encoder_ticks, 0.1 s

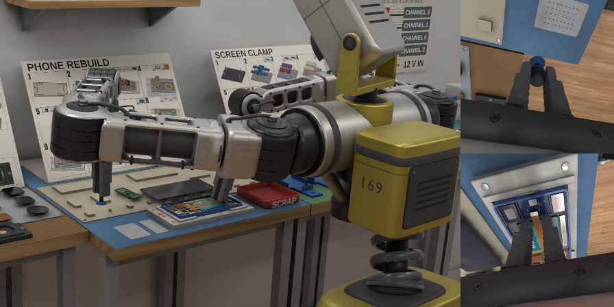R joints 93 22 -98 103 -87 67 -7, 400 21 32, 1 27 -96, -100 5 0, 14. L joints 101 64 -96 106 96 -93 -51, 422 308 92, 0 1 -100, -100 4 0, 16. Torso joints 348. Base. Camera -825 1048 602, 73 -62 -28, -64 -77 6
3103,2298,934,3223,1056,2810,1970,14,3195,2781,961,3254,3135,989,1467,16,348,0,0,2048

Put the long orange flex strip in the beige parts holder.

3098,2297,929,3221,1050,2804,1970,0,3195,2781,961,3254,3135,988,1467,0,348,0,0,2048
